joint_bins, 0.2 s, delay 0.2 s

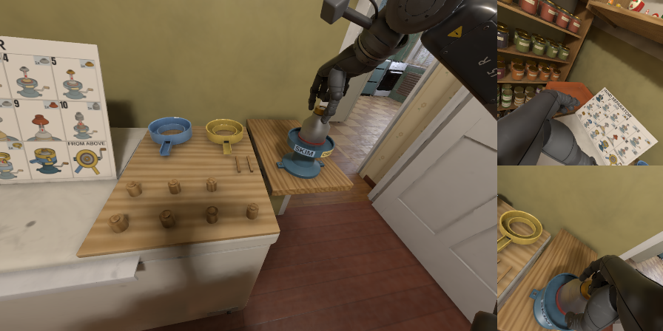R joints 150 59 -96 99 -93 94 -131, 534 -328 192, 1 0 -100, 98 -22 1, 36, tips 14 13 124, 15 85 125, 7 44 74, -10 40 66, -21 39 59. L joints 68 129 30 109 114 -94 112, 259 345 423, 81 -35 -46, -40 -92 -1, 96, tips 15 12 123, 21 -106 124, 4 -106 125, -13 -107 122, -28 -104 102. Torso joints 107. Base. Head -20 24. Camera 230 -31 329, 70 -31 -64, -33 -94 10

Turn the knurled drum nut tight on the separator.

130 137 130 130 128 131 120 90 128 128 128 128 128 128 128 128 128 128 128 128 128 128 128 128 128 128 128 128 128 128 255 128 128 128 128 128 128 128 128 128 128 128 128 128 128 128 128 128 128 128 128 128
